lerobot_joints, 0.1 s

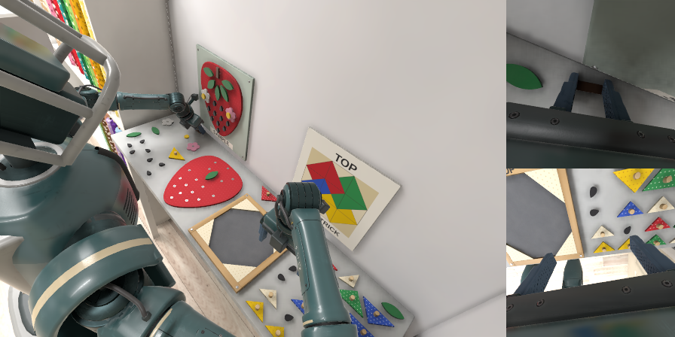R joints 94 71 -87 123 -85 95 -132, 369 -288 169, 1 0 -100, 8 -100 0, 110. L joints 55 59 -66 83 55 -57 38, 584 415 16, 49 9 -87, 18 -98 0, 36. Torso joints 382. Base. Camera 79 -434 742, 52 49 -70, 75 -66 9
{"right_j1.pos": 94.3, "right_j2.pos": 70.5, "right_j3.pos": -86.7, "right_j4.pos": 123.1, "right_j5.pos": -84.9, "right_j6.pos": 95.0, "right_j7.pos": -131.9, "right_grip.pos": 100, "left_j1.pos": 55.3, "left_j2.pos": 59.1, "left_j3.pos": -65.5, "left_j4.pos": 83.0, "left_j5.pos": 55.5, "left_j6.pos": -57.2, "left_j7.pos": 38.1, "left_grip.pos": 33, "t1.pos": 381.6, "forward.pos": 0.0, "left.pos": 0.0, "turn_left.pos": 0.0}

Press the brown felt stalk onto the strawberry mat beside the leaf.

{"right_j1.pos": 94.3, "right_j2.pos": 70.5, "right_j3.pos": -86.7, "right_j4.pos": 123.1, "right_j5.pos": -84.9, "right_j6.pos": 95.0, "right_j7.pos": -131.9, "right_grip.pos": 100, "left_j1.pos": 55.3, "left_j2.pos": 59.1, "left_j3.pos": -65.5, "left_j4.pos": 83.0, "left_j5.pos": 55.5, "left_j6.pos": -57.2, "left_j7.pos": 38.1, "left_grip.pos": 27, "t1.pos": 381.6, "forward.pos": -0.1, "left.pos": 0.0, "turn_left.pos": 0.0}
